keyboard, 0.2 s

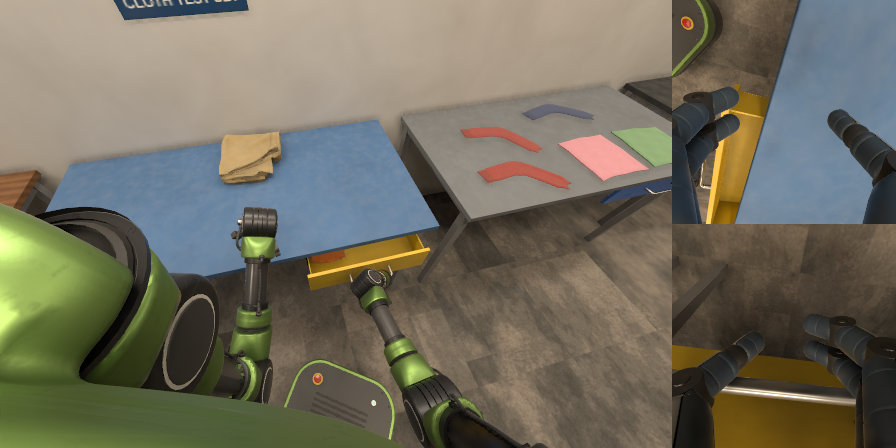R 144 954 367, -5 98 19, -89 5 -46, 30, tips 0 -24 146, 12 23 147, -12 23 147. L -214 701 417, -3 100 6, -43 -7 90, 69, tips 0 44 146, 12 -42 147, -12 -43 147. Base. Head 20 55. Camera 1633, 0 82 57, 100 0 0

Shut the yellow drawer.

R> a1 w6 x1 thumb 0 0 -1
